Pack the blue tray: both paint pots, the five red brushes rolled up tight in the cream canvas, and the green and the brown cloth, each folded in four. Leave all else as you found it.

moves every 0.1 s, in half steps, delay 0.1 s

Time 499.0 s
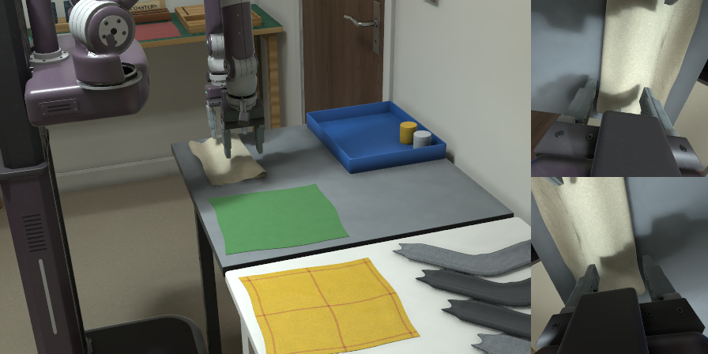C525 R478680664496599513596500527070e471553651 L467680695503599487404500472068e456553702

hold
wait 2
R497502501 L500500500
R497504501 L500504500
R498508499 L500508500
R498512499 L498512499
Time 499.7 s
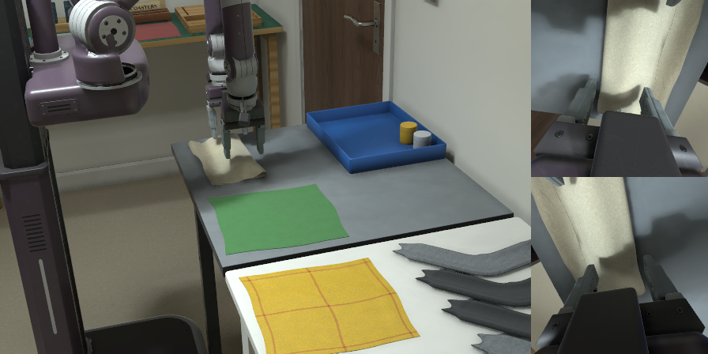C525 R478680664496599513596500527071e471554651 L467680695503599487404500472068e456554702

R498516499 L498514499
R498516499499500497500 L498516499
R498518499 L500518500
R497518501 L500516500
R497516501 L499516502
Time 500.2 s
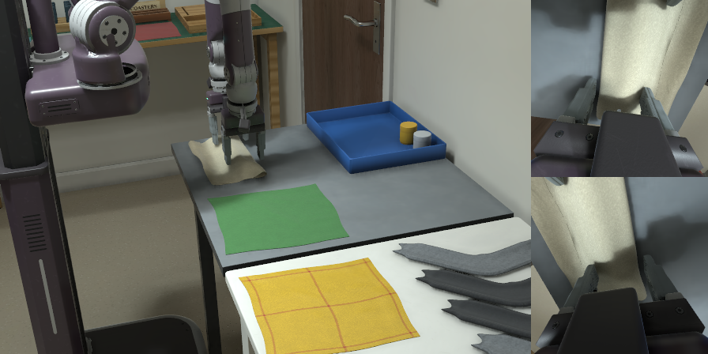C525 R478685664497599513596500527071e471559651 L468685695503599487404499473068e457559702

R498512499 L500514500
R498508499 L498510499
R500506500 L498504499
hold
hold
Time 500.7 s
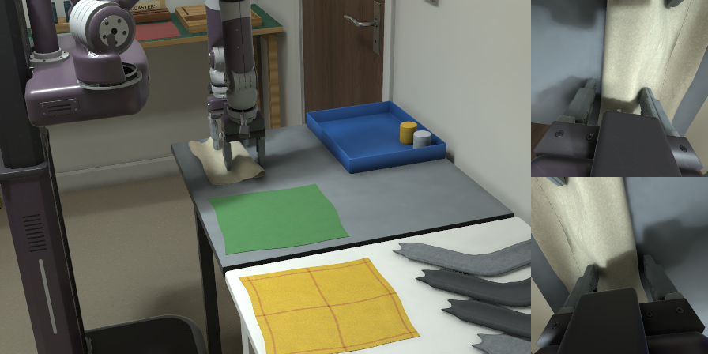C525 R478688664497599513596500527071e471562651 L468688695503599487404499472068e457561702

hold
hold
R497498498501498498496 L498498499499502497497
R495498497 L498498499501502496500
R495496497503500495496 L497496498500500493496
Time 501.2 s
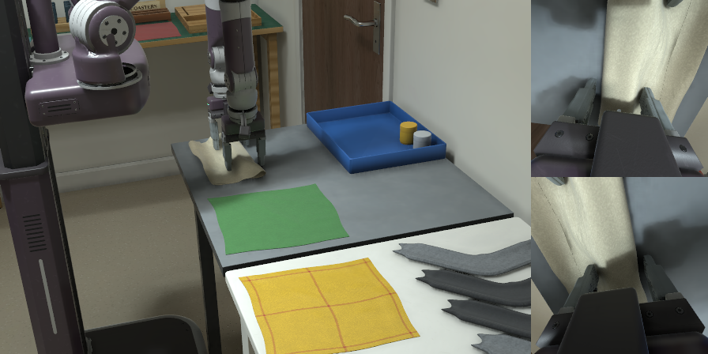C525 R478688664497599513596499528067e470561651 L468688695504599486404500473065e456561702

R494494498505500492500 L495496497501500491500
R494494498505500489496 L494494498503500488496
R492494497503500488500 L494494498504500486500
R494494498504500486496 L494494498503500485496
R494494498506500487500 L494494498502500487500
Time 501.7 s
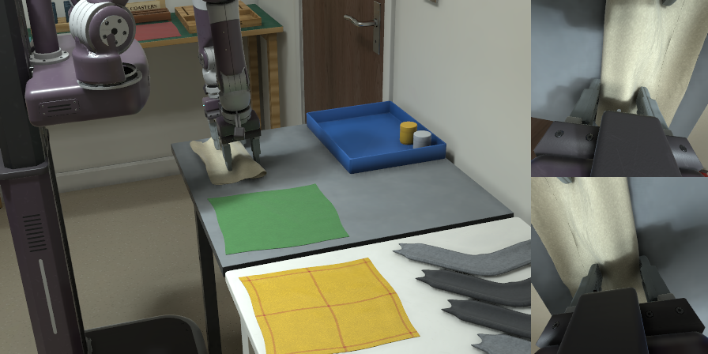C525 R477687664506598517596490527054e459562644 L467687695514598489404510473053e443562701

R494496498506500487496 L494494498502500487497
R495496497503500488500 L494496498503500488500
hold
Re497498501
R497500501e514494512
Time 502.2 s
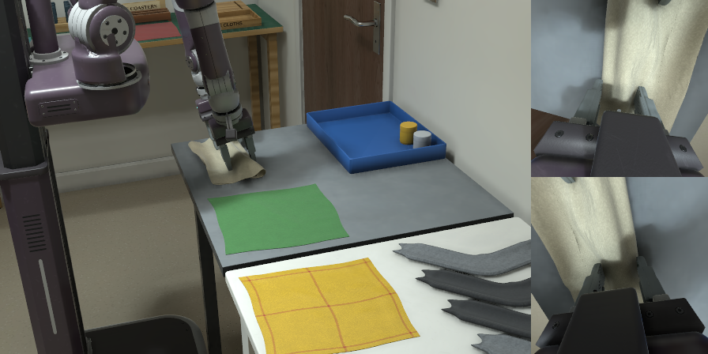C525 R476686663515597520594480527051e450564639 L466686695523597490406520474050e433564701

Re521492516
R498500499e524492518
Re527492520
R498498499501500498497e529492521 L497498498499502497497
R496498499503500495500e510496511 L496496495499502494508e506496499
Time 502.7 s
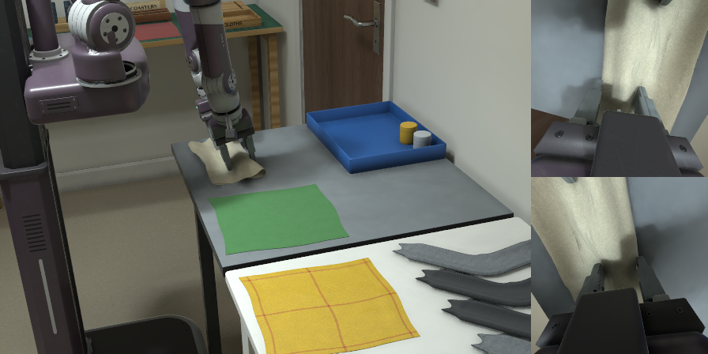C525 R476686663515597520594480527051e457562644 L466686695523597490406520474050e433564701

R494496498504500491496 L495496497501500491506
R496494499504500486497 L496494499504500486500
R496496499504500486497 L494496501505500484506
R494496498504500486500 L494496501504500486500
R497496498506498487497e493504503 L496496499502500487500e498502496
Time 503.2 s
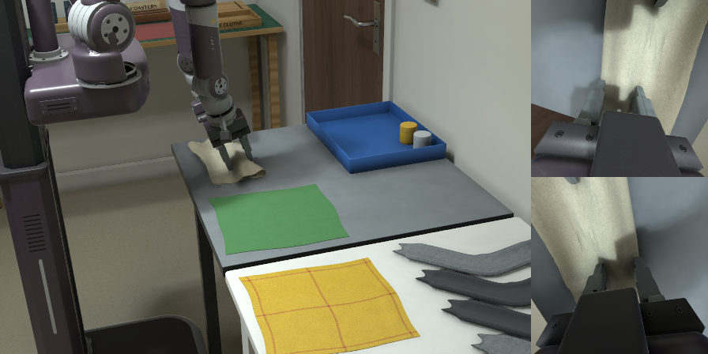C525 R475685663524594523592470526044e452562643 L465685694532594492408530475043e432563699

R497496498506498487500 L496496499502500487500
R497498498504500486497e495506508 L496498499504500486496
R494498498503500488500 L497498498503500488500
R496496499504500491500e498506511 L496496499502500489500
R498496499503500492500 L496496499501500491500
